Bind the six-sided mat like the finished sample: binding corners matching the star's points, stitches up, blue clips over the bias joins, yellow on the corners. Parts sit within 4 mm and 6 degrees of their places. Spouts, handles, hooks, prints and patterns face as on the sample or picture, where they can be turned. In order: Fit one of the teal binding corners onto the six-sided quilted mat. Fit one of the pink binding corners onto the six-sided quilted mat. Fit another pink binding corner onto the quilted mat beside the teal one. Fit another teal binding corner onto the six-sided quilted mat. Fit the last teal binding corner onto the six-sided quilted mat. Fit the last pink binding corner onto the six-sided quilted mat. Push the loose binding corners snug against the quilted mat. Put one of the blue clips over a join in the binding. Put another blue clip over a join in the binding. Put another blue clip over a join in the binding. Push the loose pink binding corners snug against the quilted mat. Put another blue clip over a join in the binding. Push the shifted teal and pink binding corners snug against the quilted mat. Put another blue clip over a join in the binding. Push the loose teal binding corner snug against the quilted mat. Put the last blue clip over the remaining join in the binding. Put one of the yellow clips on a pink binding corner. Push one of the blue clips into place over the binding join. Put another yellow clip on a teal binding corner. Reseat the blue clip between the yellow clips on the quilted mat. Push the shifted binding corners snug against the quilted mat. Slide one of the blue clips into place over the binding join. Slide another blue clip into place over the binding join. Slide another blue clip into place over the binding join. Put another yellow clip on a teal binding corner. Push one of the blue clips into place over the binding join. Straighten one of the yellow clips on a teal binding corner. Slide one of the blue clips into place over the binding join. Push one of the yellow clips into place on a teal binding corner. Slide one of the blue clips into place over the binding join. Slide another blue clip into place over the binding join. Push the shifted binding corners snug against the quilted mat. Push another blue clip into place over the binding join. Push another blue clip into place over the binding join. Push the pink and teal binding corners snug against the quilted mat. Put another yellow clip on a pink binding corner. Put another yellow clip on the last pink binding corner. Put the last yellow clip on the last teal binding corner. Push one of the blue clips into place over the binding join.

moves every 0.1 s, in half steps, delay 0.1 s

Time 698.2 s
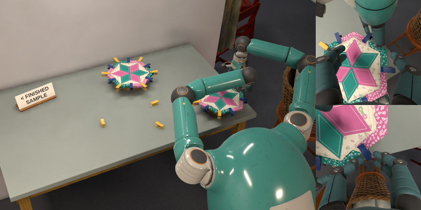C542 R607825659499600502475498597020t500481645i512519647m488518646e674767622 L605817640497578562598514487107t500562646i512439646m488439647e537779576

hold
L500500500
hold
L500502500
L500512500
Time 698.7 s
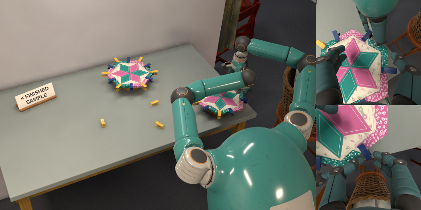C542 R607825659499600502475498597020t500481645i512519647m488518646e674768622 L605819640497578562598514486107t500562646i512439646m488439647e537781576

L502524499
L502526499
L500522500
L500522500
L500520500
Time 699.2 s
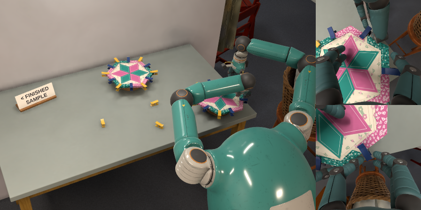C542 R607825659499600502475498597020t500481645i512519647m488518646e674767622 L605824640497578562598514486107t500562646i512439646m488438646e537784576

L498518501
Lm500503501
Lm500504501
Lm500505502
Lt500496500i500504500m500508501
